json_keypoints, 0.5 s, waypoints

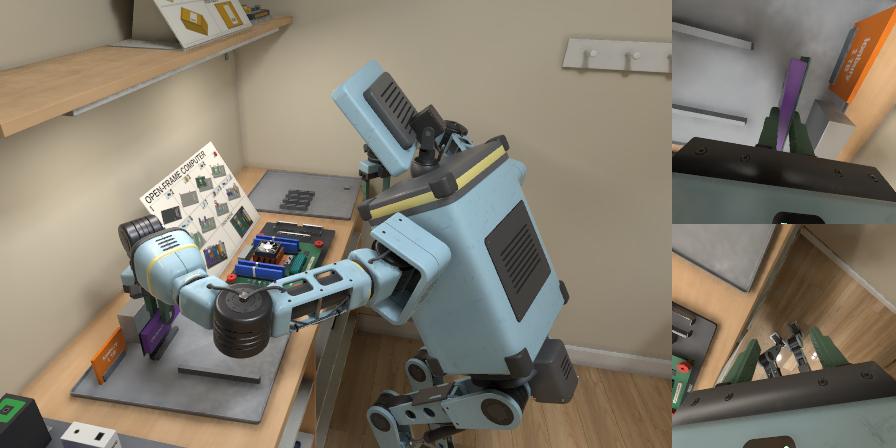R 410 -221 113, 0 0 -100, -33 -94 0, 70. L 475 554 89, -1 0 -100, 88 47 0, 15. Base. Camera -310 963 786, 52 -70 -50, -80 -60 2
{"right": {"points": [410.1, -220.5, 233.0, 424.8, -178.4, 112.9, 394.9, -263.0, 113.1]}, "left": {"points": [475.8, 554.1, 208.6, 490.6, 562.4, 88.5, 459.7, 546.0, 88.7]}, "base": [0.0, 0.0, 0.000]}

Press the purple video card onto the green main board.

{"right": {"points": [410.0, -220.8, 233.0, 424.8, -178.7, 112.9, 394.9, -263.2, 113.1]}, "left": {"points": [458.1, 463.3, 267.4, 466.8, 468.3, 147.4, 449.0, 459.1, 147.5]}}
